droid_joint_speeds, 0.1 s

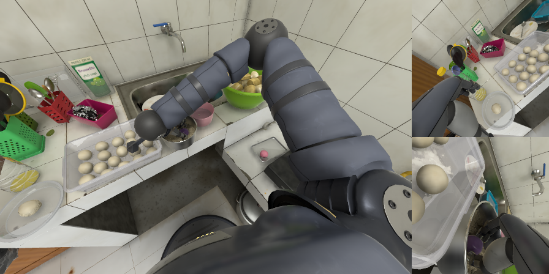R joints 107 14 -113 115 64 -100 91, 475 -96 225, -1 -53 -85, 100 -2 0, 29, tips 21 26 125, 21 67 126, 4 73 125, -10 37 59, -21 38 54. L joints 21 80 35 136 97 -110 43, 322 352 423, 0 0 -100, -100 0 0, 96, tips 15 12 123, 21 -106 124, 4 -106 125, -13 -107 122, -28 -104 102. Torso joints 513. Head -24 52. Camera 119 -30 637, 56 -25 -79, -41 -91 0

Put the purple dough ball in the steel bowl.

[0.00, 0.00, 0.00, 0.00, 0.00, 0.00, 0.00, 0.57, -0.040, -0.070, -0.004, 0.015, 0.074, -0.004, 0.010, 0.030, 0.000, 0.001, 0.010, 0.028, -0.003, 0.005, 0.024, 0.00, 0.00, 0.00, 0.00, 0.00, 0.00, 0.00, 0.00, 0.000, 0.000, 0.000, 0.000, 0.000, 0.000, 0.000, 0.000, 0.000, 0.000, 0.000, 0.000, 0.000, 0.000, 0.000, 0.000, 0.00, 0.00]
